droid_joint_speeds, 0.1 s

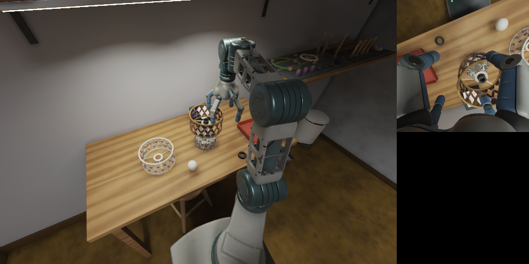R joints 42 -37 6 87 -2 86 -38, 534 -144 248, 0 0 -100, 83 56 0, 130, tips 0 -75 157, 74 0 158, 0 75 157, -75 0 157. Torso joints 524. Base. Head -18 45. Camera 18 138 699, 67 -22 -71, -31 -95 0

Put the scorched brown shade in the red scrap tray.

[-0.35, 0.07, 0.36, -0.47, 0.18, 0.09, 0.04, 0.18, 0.000, 0.000, 0.000, 0.000, 0.000, 0.000, 0.000, 0.000, 0.000, 0.000, 0.000, 0.000, 0.000, 0.000, 0.000, 0.00, 0.00, 0.00]
